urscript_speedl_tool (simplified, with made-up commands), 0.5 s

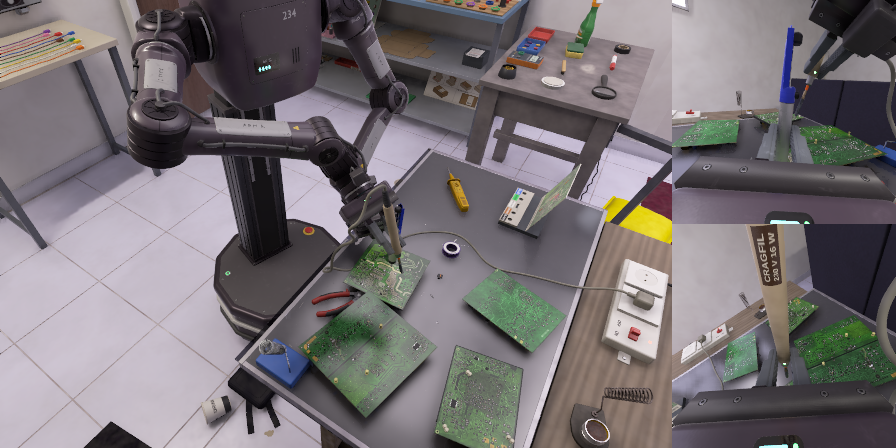R 118 632 589, 55 54 -64, -83 26 -49, 17. L 134 729 682, 38 -7 -92, -92 0 -38, 18. Base. Camera 847, 0 70 72, 100 0 0

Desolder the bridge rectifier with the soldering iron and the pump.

right: speedl(in_tool([-0.063, 0.003, 0.049, 0.00, 0.00, 0.00]), a=5)
right: rq_move(255)
left: speedl(in_tool([0.011, -0.003, -0.003, 0.00, 0.00, 0.00]), a=5)
left: rq_move(255)
set_base([0.000, 0.000, 0.000])
